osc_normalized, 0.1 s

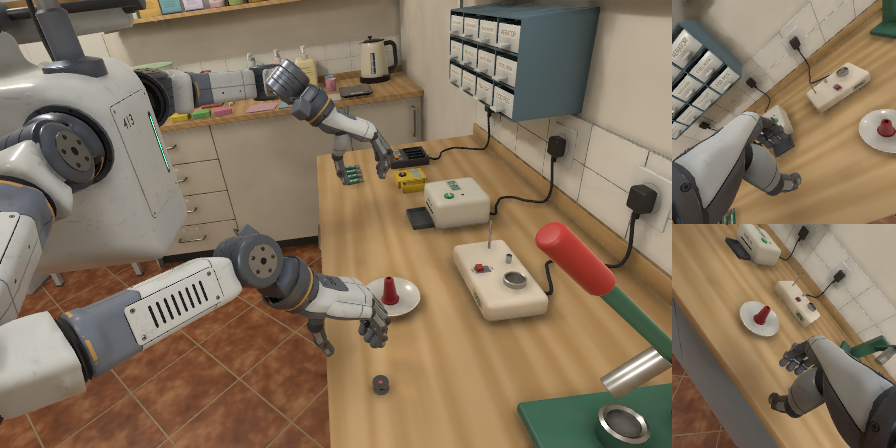R 377 -213 55, 2 1 -100, 92 39 2, 44, tips 15 18 124, 21 76 125, 4 76 125, -12 77 122, -27 79 109. L 448 92 173, 6 0 -100, -100 -1 -6, 55, tips 15 -12 124, 21 -82 125, 4 -82 125, -13 -83 122, -27 -84 109. Camera 389 -642 493, -1 87 -50, 99 -6 -12

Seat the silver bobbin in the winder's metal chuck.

[0.058, -0.065, 0.012, 0.000, 0.000, 0.000, 0.07, 0.000, 0.000, 0.000, 0.000, 0.000, 0.000, 0.000, 0.000, 0.000, 0.000, 0.000, 0.000, 0.000, 0.000, 0.000, 0.000, 0.000, 0.000, 0.000, 0.000, 0.000, -0.16, 0.000, 0.000, 0.000, 0.000, 0.000, 0.000, 0.000, 0.000, 0.000, 0.000, 0.000, 0.000, 0.000, 0.000, 0.000]
